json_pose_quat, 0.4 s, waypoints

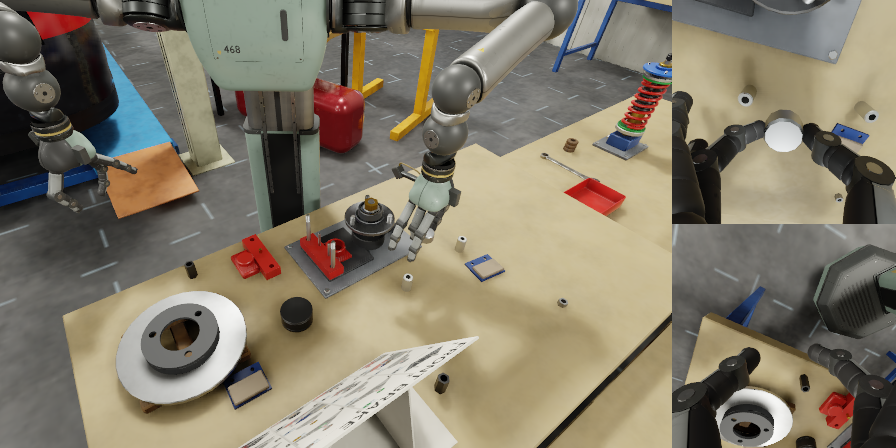R 374 -342 192, 0 -1 -100, -91 42 0, 41, tips 0 -30 145, 23 102 129, 0 29 146, -23 103 129. L 403 366 137, 0 2 -100, -70 71 2, 28, tips 0 23 144, 23 -82 143, 0 -22 146, -23 -77 145. Base. Camera 1016 174 707, -74 0 -67, -1 100 1
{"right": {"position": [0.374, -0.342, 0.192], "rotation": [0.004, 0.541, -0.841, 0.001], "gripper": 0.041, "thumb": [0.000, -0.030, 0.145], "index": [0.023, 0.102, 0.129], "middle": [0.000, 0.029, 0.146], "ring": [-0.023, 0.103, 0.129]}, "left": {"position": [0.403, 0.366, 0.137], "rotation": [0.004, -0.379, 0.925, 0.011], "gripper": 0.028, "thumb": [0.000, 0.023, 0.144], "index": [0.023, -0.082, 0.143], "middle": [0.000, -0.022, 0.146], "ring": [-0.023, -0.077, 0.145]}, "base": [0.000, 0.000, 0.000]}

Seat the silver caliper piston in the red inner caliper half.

{"right": {"rotation": [0.003, 0.541, -0.841, 0.001], "thumb": [0.000, -0.030, 0.144], "index": [0.023, 0.103, 0.129], "middle": [0.000, 0.029, 0.147], "ring": [-0.023, 0.102, 0.129]}, "left": {"position": [0.396, 0.340, 0.152], "rotation": [0.002, -0.076, 0.997, 0.011], "gripper": 0.013, "thumb": [0.000, -0.007, 0.130], "index": [0.023, -0.079, 0.145], "middle": [0.000, 0.022, 0.120], "ring": [-0.023, -0.078, 0.145]}}
